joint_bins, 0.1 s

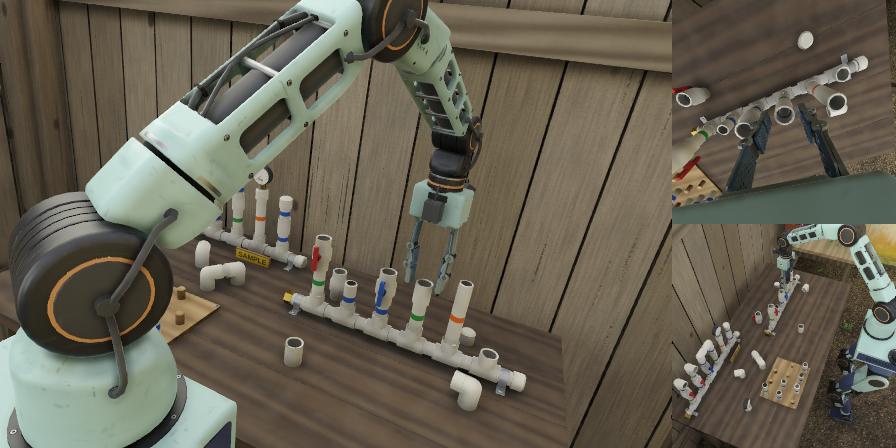R joints 27 44 15 79 -13 59 -3, 588 -181 177, -1 -1 -100, -12 -99 1, 48. Torso joints 395. Base. Camera -177 -302 564, 85 36 -37, 43 -89 12

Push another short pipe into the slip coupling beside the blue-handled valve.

127 122 129 133 129 129 130 90 128 128 128 128
